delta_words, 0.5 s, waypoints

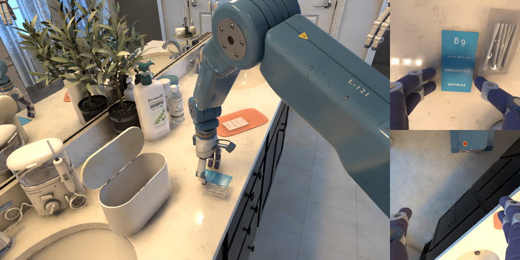R 543 254 747, 0 100 0, -94 0 -33, 126, tips 0 -75 146, 12 74 147, -12 74 147. L 2 575 584, 1 100 1, -43 1 -90, 57, tips 0 38 145, 12 -36 147, -12 -36 146. Camera 1493, -4 58 82, 100 7 0

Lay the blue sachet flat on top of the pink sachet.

R down 1 near 1 tipaway 0 L right 1 down 2 open 1t500500501i500500500m500500500
